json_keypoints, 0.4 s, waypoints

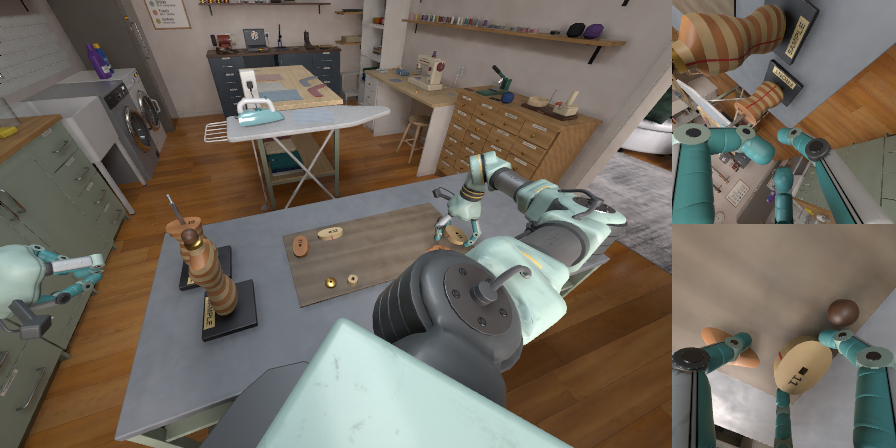R 44 -758 33, 5 5 -100, -65 -76 -7, 88, tips 0 -49 147, 47 25 147, -47 25 147. L 562 -74 243, 24 -59 -77, -29 71 -64, 9, tips 0 0 147, 17 -9 108, -16 -10 108. Base. Head -59 42. Camera 67 -75 598, 38 -63 -67, -85 -52 0
{"right": {"points": [38.6, -764.2, 152.9, 79.4, -717.3, 36.9, 9.2, -798.8, 29.4], "thumb": [0.0, -49.3, 146.5], "index": [46.8, 25.1, 146.8], "middle": [-46.9, 25.5, 146.9]}, "left": {"points": [532.8, -3.2, 334.7, 557.3, -64.0, 233.2, 565.8, -84.9, 252.0], "thumb": [0.0, -0.1, 146.9], "index": [16.6, -9.4, 108.4], "middle": [-16.2, -9.5, 107.9]}, "base": [0.0, 0.0, 0.000], "head": [-1.026, 0.735]}

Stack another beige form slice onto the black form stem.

{"right": {"points": [80.8, -726.1, 196.8, 110.6, -680.4, 80.3, 60.2, -757.7, 73.8], "thumb": [0.0, -49.5, 146.6], "index": [38.6, 25.1, 146.3], "middle": [-38.1, 24.5, 146.1]}, "left": {"points": [533.0, -2.7, 334.8, 557.3, -63.7, 233.2, 565.8, -84.7, 252.2], "thumb": [0.0, 0.1, 147.0], "index": [16.5, -9.8, 108.2], "middle": [-16.2, -9.5, 108.3]}, "base": [-0.1, -0.1, 0.000]}
